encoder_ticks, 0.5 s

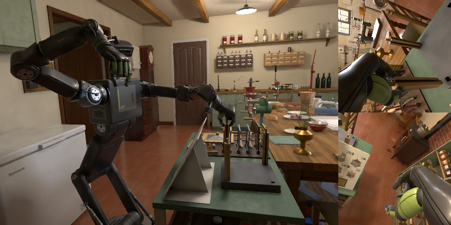R joints 10 116 25 111 111 -79 30, 375 -359 487, 0 0 -100, 100 0 0, 22, tips 15 21 124, 15 72 125, 6 43 74, -10 40 66, -21 39 60. L joints 83 3 -75 54 29 -102 47, 638 121 244, -15 49 -86, -96 -29 0, 10, tips 15 -28 124, 15 -63 126, 7 -44 68, -10 -41 61, -21 -40 55. Torso joints 441. Base. Camera 940 -1008 514, -49 86 -17, 87 49 -4
2166,3369,2337,3305,3308,1151,2390,22,15,21,124,15,72,125,6,43,74,-10,40,66,-21,39,60,2996,2084,1189,2665,2379,882,2579,10,15,-28,124,15,-63,126,7,-44,68,-10,-41,61,-21,-40,55,441,0,0,2048

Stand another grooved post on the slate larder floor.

2166,3369,2337,3306,3308,1151,2390,22,15,21,124,15,72,125,6,43,75,-10,40,66,-21,39,60,2973,2115,1206,2721,2373,890,2630,0,15,-31,124,16,-60,125,6,-44,69,-10,-41,60,-21,-40,55,441,0,0,2048
